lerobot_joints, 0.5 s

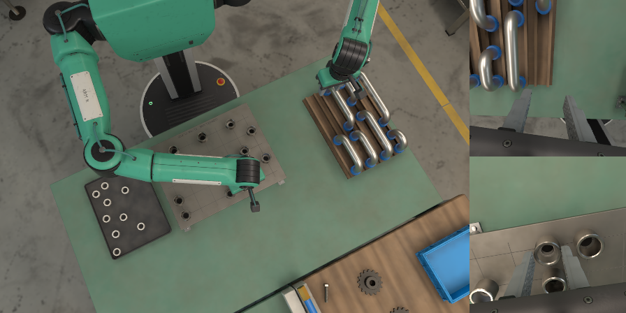R joints 90 1 -99 70 -87 82 -119, 621 99 955, -1 -1 -100, 14 -99 1, 35. L joints 102 84 -91 121 96 -98 37, 435 442 1077, 0 0 -100, 0 -100 0, 42. Torso joints 662. Base. Camera 784 20 2081, -23 7 -97, 32 95 -1
{"right_j1.pos": 89.8, "right_j2.pos": 1.0, "right_j3.pos": -98.5, "right_j4.pos": 70.5, "right_j5.pos": -87.4, "right_j6.pos": 82.3, "right_j7.pos": -118.7, "right_grip.pos": 32, "left_j1.pos": 101.7, "left_j2.pos": 84.4, "left_j3.pos": -91.5, "left_j4.pos": 121.3, "left_j5.pos": 96.4, "left_j6.pos": -98.1, "left_j7.pos": 37.3, "left_grip.pos": 38, "t1.pos": 661.7, "forward.pos": 0.0, "left.pos": 0.0, "turn_left.pos": 0.0}

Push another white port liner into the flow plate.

{"right_j1.pos": 91.0, "right_j2.pos": 5.9, "right_j3.pos": -98.1, "right_j4.pos": 75.3, "right_j5.pos": -87.1, "right_j6.pos": 82.9, "right_j7.pos": -118.9, "right_grip.pos": 32, "left_j1.pos": 101.8, "left_j2.pos": 84.3, "left_j3.pos": -91.4, "left_j4.pos": 121.4, "left_j5.pos": 96.4, "left_j6.pos": -98.2, "left_j7.pos": 37.4, "left_grip.pos": 38, "t1.pos": 661.7, "forward.pos": 0.0, "left.pos": 0.0, "turn_left.pos": 0.0}
